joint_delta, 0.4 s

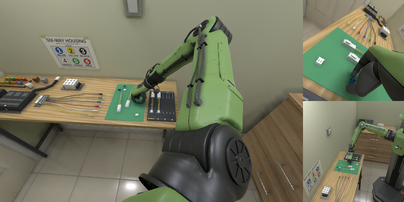R joints -50 110 93 16 85, 445 -435 819, 0 0 -100, 86 51 0, 10, tips 15 29 124, 15 64 125, 7 44 74, -10 40 66. Torso joints 636. Head -55 48. Camera 95 -65 1390, 38 -55 -74, -82 -57 0

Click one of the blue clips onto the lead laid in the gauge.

R500500500500500492t500505500i501494500m500500500r500500499
